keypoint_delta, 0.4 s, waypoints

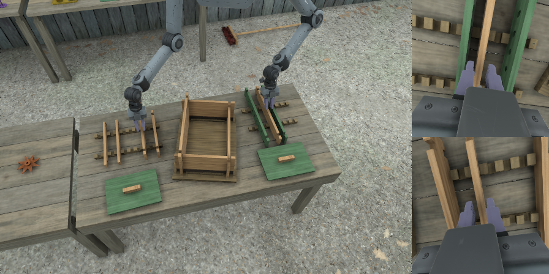R -359 1287 957, 7 94 -33, -98 -1 -21, 24. L 374 1286 1118, 7 94 -34, -98 0 -21, 24. Base. Camera 1390, 0 82 57, 100 0 0

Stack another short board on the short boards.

R499535500503498499503499498 L499534500501500499501500500 B500500500
